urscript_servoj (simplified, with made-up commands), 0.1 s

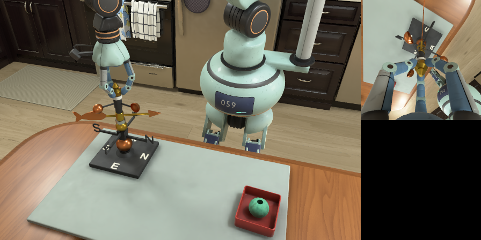R joints 36 21 98 6 54 145, 398 -285 263, 1 0 -100, -100 6 -1, 20, tips 0 -17 146, 16 9 146, -17 9 146. Torso joints 275. Base. Camera 1069 143 720, -76 -27 -59, -33 94 -1
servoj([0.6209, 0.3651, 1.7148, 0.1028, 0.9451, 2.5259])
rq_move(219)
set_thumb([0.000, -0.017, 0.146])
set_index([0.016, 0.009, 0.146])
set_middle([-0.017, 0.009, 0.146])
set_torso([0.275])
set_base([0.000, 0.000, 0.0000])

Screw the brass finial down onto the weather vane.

servoj([0.6203, 0.3641, 1.7152, 0.0990, 0.9453, 2.8875])
rq_move(245)
set_thumb([0.000, -0.002, 0.138])
set_index([-0.005, 0.000, 0.134])
set_middle([0.003, -0.003, 0.134])
set_base([0.000, 0.000, 0.0001])
